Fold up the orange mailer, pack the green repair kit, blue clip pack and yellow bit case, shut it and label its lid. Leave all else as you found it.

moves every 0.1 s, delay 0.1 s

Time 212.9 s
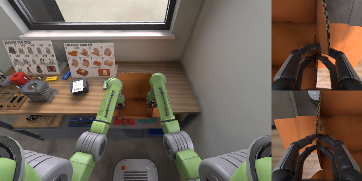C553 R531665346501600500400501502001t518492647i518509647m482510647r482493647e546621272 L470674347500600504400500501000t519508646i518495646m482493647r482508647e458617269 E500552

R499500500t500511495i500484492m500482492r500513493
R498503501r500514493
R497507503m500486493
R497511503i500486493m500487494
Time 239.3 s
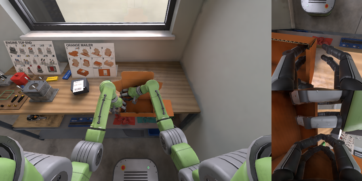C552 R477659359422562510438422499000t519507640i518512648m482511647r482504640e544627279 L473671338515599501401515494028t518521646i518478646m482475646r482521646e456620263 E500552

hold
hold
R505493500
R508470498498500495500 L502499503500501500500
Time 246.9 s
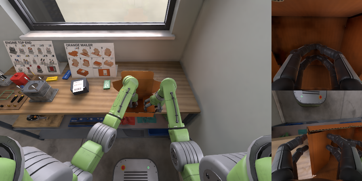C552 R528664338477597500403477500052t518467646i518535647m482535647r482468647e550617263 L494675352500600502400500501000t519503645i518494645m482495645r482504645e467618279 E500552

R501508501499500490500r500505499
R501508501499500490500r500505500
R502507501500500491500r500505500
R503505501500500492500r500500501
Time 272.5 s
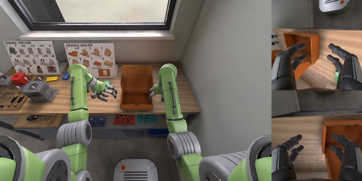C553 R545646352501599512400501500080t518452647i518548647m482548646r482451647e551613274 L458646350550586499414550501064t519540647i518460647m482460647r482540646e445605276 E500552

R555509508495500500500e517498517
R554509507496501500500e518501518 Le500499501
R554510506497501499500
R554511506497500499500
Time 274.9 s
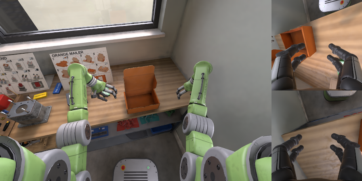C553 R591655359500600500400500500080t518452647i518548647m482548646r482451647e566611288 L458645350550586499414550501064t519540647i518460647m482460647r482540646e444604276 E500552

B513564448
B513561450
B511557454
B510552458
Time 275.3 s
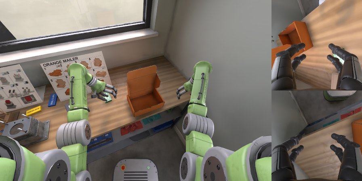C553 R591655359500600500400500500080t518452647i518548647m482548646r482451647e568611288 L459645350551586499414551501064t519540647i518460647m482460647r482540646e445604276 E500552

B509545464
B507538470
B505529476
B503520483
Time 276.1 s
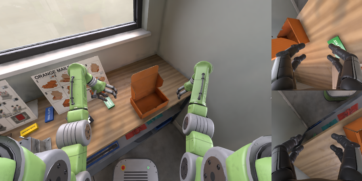C553 R591655359500600500400500500080t518452647i518548647m482548646r482451647e568611287 L459645350550586499414550501064t519540647i518460647m482460647r482540646e445604276 E500552

hold
hold
R498499499
hold
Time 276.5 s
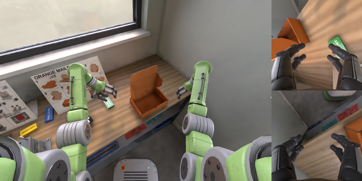C553 R591655359500600500400500500080t518452647i518548647m482548646r482451647e567611288 L458645350550586499414550501064t519540647i518460647m482460647r482540646e444604276 E500552

hold
hold
L494508502499488510500t500506500i500495500m500495500r500506500
L488518506497475519500i500494500m500494500r500507500
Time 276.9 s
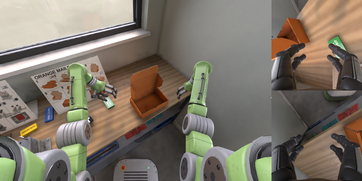C553 R591655359500600500400500500080t518452647i518548647m482548646r482451647e567611287 L458645350549587500413549499064t519540647i518460647m482460647r482540646e445605275 E500552

L486522507496470523500t500505500i500494500
Re500499501 L486522507494470523500m500497500e511514503
L486523509491469523500r500501500
L487522510490471521500
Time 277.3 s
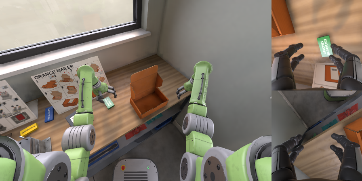C553 R591654359500600500400500500080t518452647i518548647m482548646r482451647e567610288 L451654354516598506411517458076t519546647i518454647m482454647r482546646e450609276 E500552

L492513506494481513500
L496504501499493505500
hold
hold
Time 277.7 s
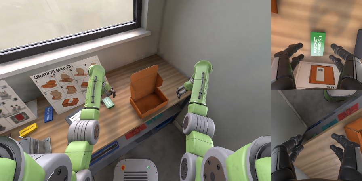C553 R591654358500600500400500500080t518452647i518548647m482548646r482451647e567610287 L448659355500600500422500438076t519546647i518454647m482454647r482546646e451608278 E500552

hold
hold
hold
L499501500
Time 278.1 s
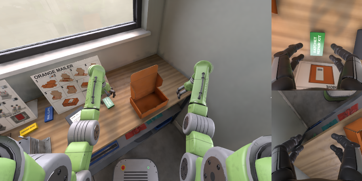C553 R591654359500600500400500500080t518452647i518548647m482548646r482451647e567610288 L448659356500600500421500438076t519546647i518454647m482454647r482546646e451608279 E500552

hold
hold
hold
L499513497500501500500
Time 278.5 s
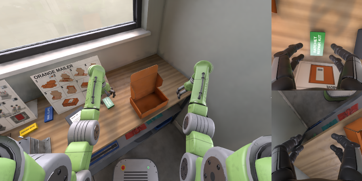C553 R591654359500600500400500500080t518452647i518548647m482548646r482451647e567610287 L447660356500600500421500438076t519546647i518454647m482454647r482546646e451609279 E500552

L499527496
L499530497500501500500
L499524498t500498500i500502500m500502500r500497500
L499517498t500492500i500508500m500508500r500491500
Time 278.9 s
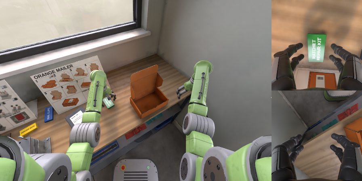C553 R591654359500600500400500500080t518452647i518548647m482548646r482451647e567610287 L447671355500600500421500439076t519546647i518454647m482454647r482546646e451614278 E500552

L500511498t500489500i500511500m500512500r500488500
L500505499t500489500i500512500m500512500r500488500
L500501499t500488500i500512500m500512500r500488500
Lt500497499i500504499m500504499r500496499
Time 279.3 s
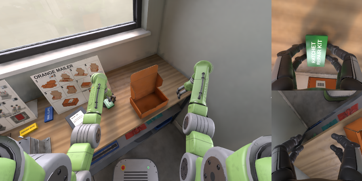C553 R591654359500600500400500500080t518452647i518548647m482548646r482451647e567610287 L447674355500600500421500439054t519534647i518464647m482465647r482534647e451615278 E500552

Lt500494498i500510498m500511498r500491498
Lt500489497i500518496m500519496r500483496
Lt500486497i500521495m500522495r500480495
Lm500521495
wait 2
L500476498
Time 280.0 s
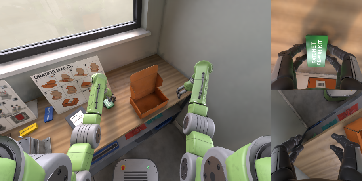C553 R591654359500600500400500500080t518452647i518548647m482548646r482451647e567610287 L447674355500600500421500439050t519532646i518467646m482467647r482532646e451615277 E500552

L503454496
L513451487501500501500
L525464474502500501500e508492478
Re500499501 L535473465503500500500e510505471
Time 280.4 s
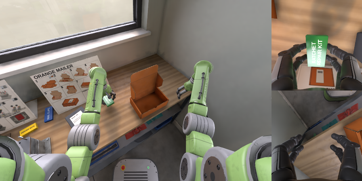C553 R591654358500600500400500500080t518452647i518548647m482548646r482451647e567610287 L451658351499600502421500439049t519532646i518467646m482467647r482532646e452609275 E500552

L540479461503500500500
L542482461503500501500
L542483463503500501500
L544484466503501500500
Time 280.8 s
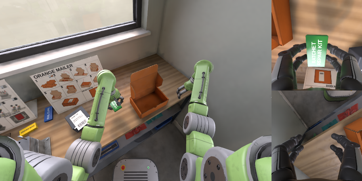C553 R591653359500600500400500500080t518452647i518548647m482548646r482451647e567609288 L468649336498600508421503439049t519532646i518467646m482467647r482532646e456610260 E500552

L545485470504501500500
L549486475505501500500
L551487480505502500500
L554489488506503500500
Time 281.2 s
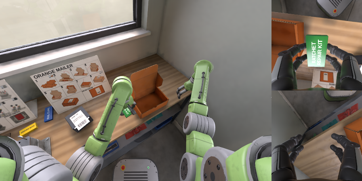C553 R591654359500600500400500500080t518452647i518548647m482548646r482451647e567609288 L488643325496599516420507441049t519532646i518467646m482467647r482532646e458612252 E500552

L555491496506503500500
L553495505505503501500
L549498514504503501500
L544501525502503501500
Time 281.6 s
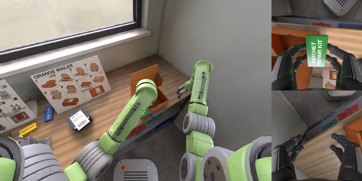C553 R591654359500600500400500500080t518452647i518548647m482548646r482451647e567609288 L514640327494597524417509446049t519532646i518467646m482467647r482532646e469610259 E500552

L539504533499502501500
L534507541497502502500
L530510547496502502500
L525514547495502500500
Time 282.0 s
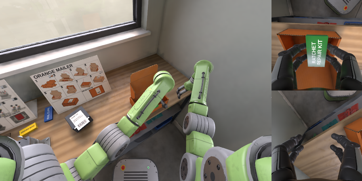C553 R591654359500600500400500500080t518452647i518548647m482548646r482451647e566609288 L527643341491598520415503447049t519532646i518467646m482467647r482532646e481606271 E500552

L519519543494502499500
L508529532493502496500
L499538522492501494500
L496545511492500493500
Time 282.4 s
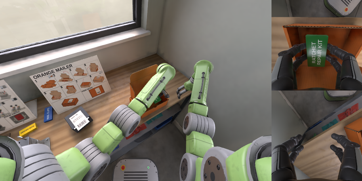C553 R590654358500600500400500500080t518452647i518548647m482548646r482451647e566609287 L533657357494600506414498449049t519532646i518467646m482467647r482532646e490600291 E500552

L496544505493500494500
L497534501496500496500
L499520500t500490498i500515497m500515497r500485497
L499508499t500497499i500505499m500505499r500495499
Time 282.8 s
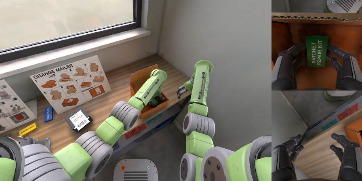C553 R591654358500600500400500500080t518452647i518548647m482548646r482451647e566609287 L533671359499600499414499449050t519532646i518467646m482467647r482532646e490603295 E500552

Lt500501500i500499500m500499500r500501500e498512498
Lt500501500i500499500m500499500r500501500
L499500499t500501500i500498500m500498500r500501500
Lt500502500i500498500m500498500r500502500e500504500
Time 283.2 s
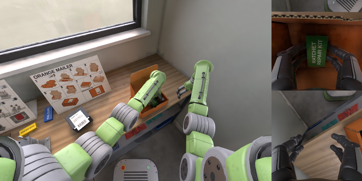C553 R590654359500600500400500500080t518452647i518548647m482548646r482451647e566609287 L533672359500600500414500449053t519534647i518465646m482465646r482534646e489605295 E500552

Lt500506500i500494500m500494500r500505500
Li500493500m500493500r500506500
Li500493500m500493500r500504500
Li500494500m500494500
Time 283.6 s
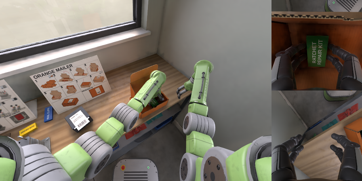C553 R590654359500600500400500500080t518452647i518548647m482548646r482451647e566609287 L533672359500600500414500449064t519540647i518460646m482460646r482539646e490606295 E500552

hold
hold
hold
L501476494502500501500i500500501m500500501
L502452489504500502500e501493489
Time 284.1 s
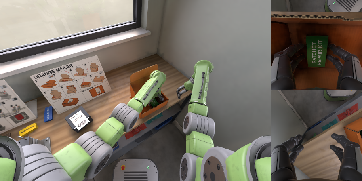C553 R590654358500600500400500500080t518452647i518548647m482548646r482451647e566609287 L533669358499600501414500449069t519540647i518456646m482456646r482540646e489605293 E500552

L502442483509501505500i500503500m500503500
L500446477514501507500t500501500m500502500r500501500
L492457467516504506500
L481467460515508504500
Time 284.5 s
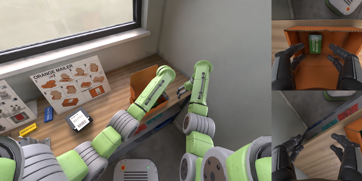C553 R590654358500600500400500500080t518452647i518548647m482548646r482451647e566610287 L534649351493598516413502451067t519541647i518458647m482458647r482540646e489605286 E500552

L473474454514510502500
L470476453513511501500
L467480458512511502500
L464483465510512504500
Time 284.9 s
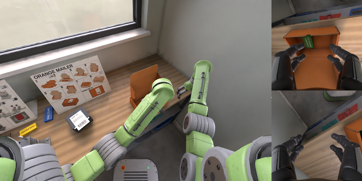C553 R590654359500600500400500500080t518452647i518548647m482548646r482451647e567609288 L523638333496592538406510466067t519541647i518458646m482458647r482541646e478614265 E500552

L460486474507512506500
L456488482504511507500
L452491490502511509500
L449493495500511511500
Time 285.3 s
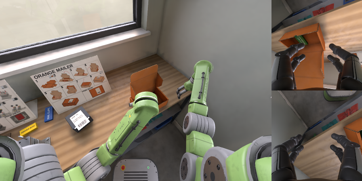C553 R591654359500600500400500500080t518452647i518548647m482548646r482451647e567609288 L506632324497588548401505484067t519541647i518458647m482458647r482541646e463620251 E500552

L446495501499511513500
L444496505498510514500
L443497508497510515500
L442497510497510515500
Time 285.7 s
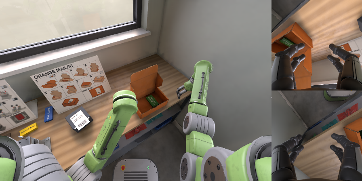C553 R591654359500600500400500500080t518452647i518548647m482548646r482451647e567610288 L481630325488588547401485503067t519541647i518458647m482458647r482541646e455622244 E500552

L441498510497510515500
L441498510497510515500
L442498510497511515500
L441498510498511515500
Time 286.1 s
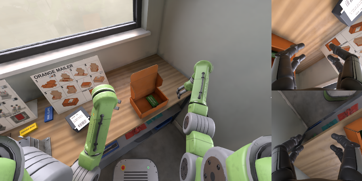C553 R591654359500600500400500500080t518452647i518548647m482548646r482451647e567610288 L459630329479587545407468517067t519541647i518458647m482458647r482541646e454624244 E500552

L441497510498510515500
L442497509497510516500
L442497509497510516500
L441498510497510515500
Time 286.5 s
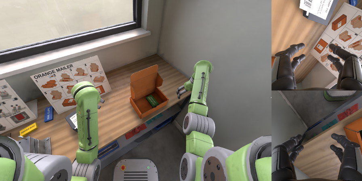C553 R591654359500600500400500500080t518452647i518548647m482548646r482451647e567610288 L434629333468583545419451534067t519541647i518458647m482458647r482541646e453629247 E500552

L441498508497510514500
L442499506497510513500
L444501503497509511500
L444504499496508509500
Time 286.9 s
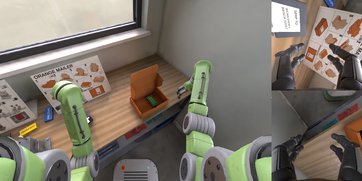C553 R591654359500600500400500500080t518452647i518548647m482548646r482451647e567610288 L410629337461579547436440548067t519541647i518458647m482458647r482541646e450632253 E500552

L445506495494507506500
L446508491493506503500
L447511487493504500500
L448514484492503498500
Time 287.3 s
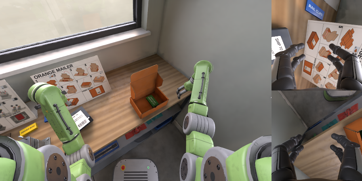C553 R591654359500600500400500500080t518452647i518548647m482548646r482451647e567610288 L384633333462582542445443561067t519541647i518458647m482458647r482541646e441632259 E500552

L449516480491502495500
L450518476490501493500
L451519474489500491500
L452520473489500490500
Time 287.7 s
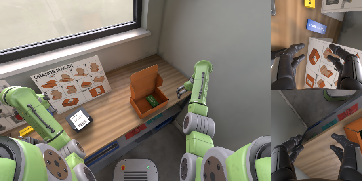C553 R591654359500600500400500500080t518452647i518548647m482548646r482451647e567610288 L366641325470590532442456568067t519541647i518458647m482458647r482541646e432629261 E500552

L452520473489500490500
L452521473489500491500
L452521473488499491500
L452520472488499491500
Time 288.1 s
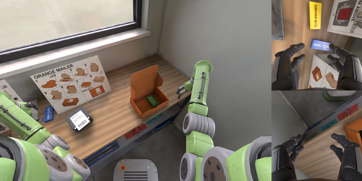C553 R591654359500600500400500500080t518452647i518548647m482548646r482451647e567610288 L343652312488598514436481574067t519541647i518458647m482458647r482541646e412620266 E500552

L452520473489500491500
L456519475490500491500
L473511483493500495500
L491502493
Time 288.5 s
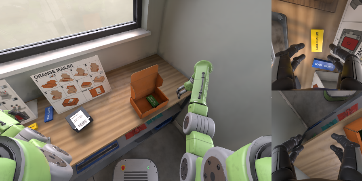C553 R591654359500600500400500500080t518452647i518548647m482548646r482451647e568610287 L328659302501600501435500576067t519541647i518458647m482458647r482541646e397611268 E500552

hold
hold
hold
hold
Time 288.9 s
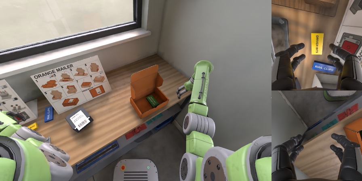C553 R591654359500600500400500500080t518452647i518548647m482548646r482451647e567610288 L326659302500600500435500576067t519541647i518458647m482458647r482541646e395609269 E500552

hold
hold
L501498499
hold
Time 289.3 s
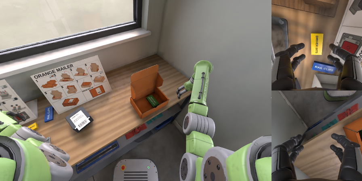C553 R591654359500600500400500500080t518452647i518548647m482548646r482451647e568610288 L327659302500600500435500576067t519541647i518458647m482458647r482541646e395609269 E500552

hold
hold
L502513499e504501500
L503527500
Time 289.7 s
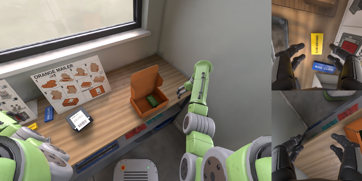C553 R591654359500600500400500500080t518452647i518548647m482548646r482451647e567610288 L326660302500600500435500576067t519541647i518458647m482458647r482541646e395610269 E500552

L503530500
L503524499t500497500i500503500m500503500r500497500
L502516499t500492500i500508500m500508500r500492500
L501510499t500488500i500512500m500512500r500488500
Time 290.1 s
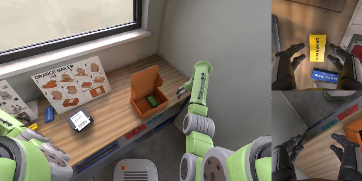C553 R591655359500600500400500500080t518452647i518548647m482548646r482451647e568610287 L327672302501600500435501576064t519540647i518460647m482460647r482540646e397613268 E500552

L501504499t500488500i500512500m500512500r500488500
Lt500489500i500512500m500512500r500488500
Lt500496499i500505499m500506499r500495499
Lt500493498i500512497m500512497r500489497
